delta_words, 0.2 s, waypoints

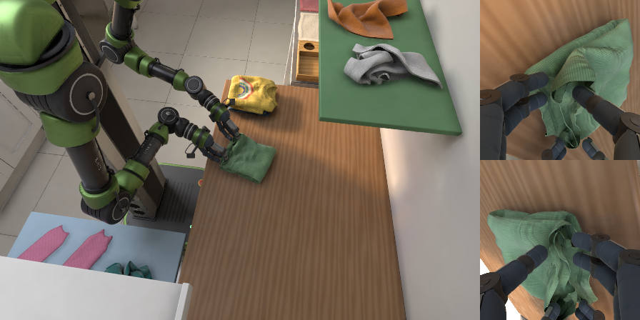R -71 919 563, 58 80 -18, -70 60 39, 25, tips 0 -21 146, 12 20 147, -12 20 147. L -22 918 660, 48 79 -38, 53 -60 -59, 25, tips 0 22 145, 12 -20 147, -12 -20 147. Base. Camera 1766, 0 86 51, 100 0 0

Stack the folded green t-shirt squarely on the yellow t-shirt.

R left 8 up 2 away 4 tipaway 1 tipleft 2 open 2t500499500i500501500m500501500 L left 8 up 1 away 4 tipaway 1 tipleft 2 open 2t500501500i500499500m500499500 B500500500
